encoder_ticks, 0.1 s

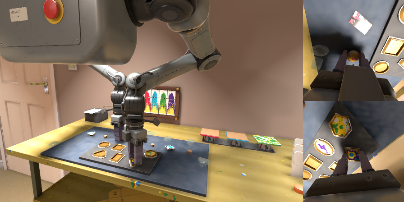R joints 73 14 -125 125 -65 -35 54, 194 -87 46, 0 0 -100, -58 -81 0, 37. L joints 78 18 -119 99 -59 -17 80, 371 80 33, 0 0 -100, -100 0 0, 39. Torso joints 664. Base. Camera -350 -341 387, 92 33 -20, 34 -94 2
2882,2210,624,3467,1305,1647,2658,37,2935,2253,696,3179,1371,1860,2961,39,664,0,0,2048

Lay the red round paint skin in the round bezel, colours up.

2882,2210,624,3467,1305,1646,2658,37,2935,2253,696,3179,1371,1860,2961,39,664,0,0,2048
